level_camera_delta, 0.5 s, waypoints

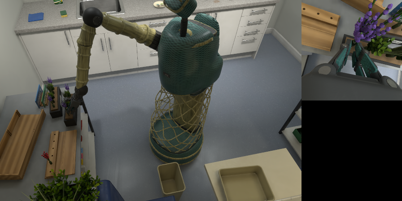R -604 1327 1098, -52 85 -9, -17 0 99, 14. Base. Camera 1463, -1 74 67, 100 2 0

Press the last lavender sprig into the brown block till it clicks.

R500516499500500500490
